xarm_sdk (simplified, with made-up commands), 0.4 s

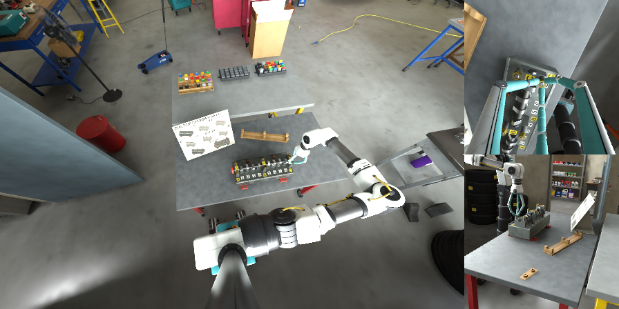R 376 -520 182, 0 0 -100, -97 24 0, 12, tips 0 -12 199, 11 6 199, -11 6 199. Base. Camera 43 -27 1135, 45 -10 -89, -23 -97 -1
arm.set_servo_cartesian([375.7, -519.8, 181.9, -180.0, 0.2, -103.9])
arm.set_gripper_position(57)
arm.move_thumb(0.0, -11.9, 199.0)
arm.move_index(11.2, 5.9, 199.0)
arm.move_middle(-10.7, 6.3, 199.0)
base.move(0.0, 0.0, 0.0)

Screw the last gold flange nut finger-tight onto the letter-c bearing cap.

arm.set_servo_cartesian([376.0, -519.2, 181.2, -180.1, 0.2, -165.9])
arm.set_gripper_position(1)
arm.move_thumb(0.0, 3.1, 194.0)
arm.move_index(-6.5, -2.6, 191.4)
arm.move_middle(6.2, -5.8, 191.0)
base.move(0.0, -0.1, 0.0)
